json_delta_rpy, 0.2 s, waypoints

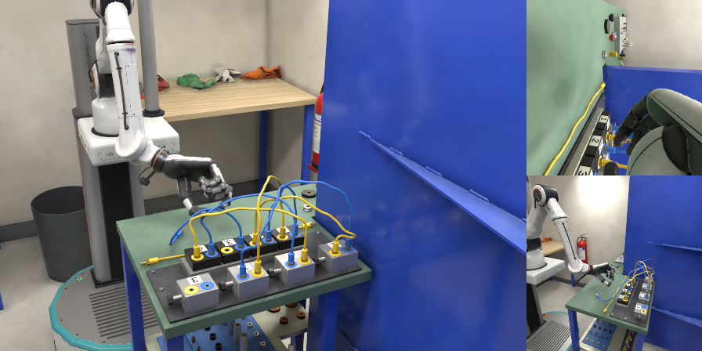R 632 143 103, 80 14 -58, -9 99 10, 13, tips 24 42 155, 25 91 157, 9 62 105, -14 57 94, -30 56 85. Base. Camera 1834 -302 787, -82 40 -41, 43 90 2

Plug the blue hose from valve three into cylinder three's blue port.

{"arm": {"position": {"x": -5.2, "y": -14.6, "z": 1.1}, "rotation": {"roll": 3.4, "pitch": 8.4, "yaw": -3.5}, "thumb": {"thumb_x": 0.4, "thumb_y": -0.1, "thumb_z": -0.5}, "index": {"index_x": 0.3, "index_y": -0.2, "index_z": -0.5}, "middle": {"middle_x": -0.1, "middle_y": 0.3, "middle_z": -0.1}, "ring": {"ring_x": 0.0, "ring_y": 0.0, "ring_z": 0.1}, "little": {"little_x": -0.2, "little_y": -0.1, "little_z": -0.1}}}
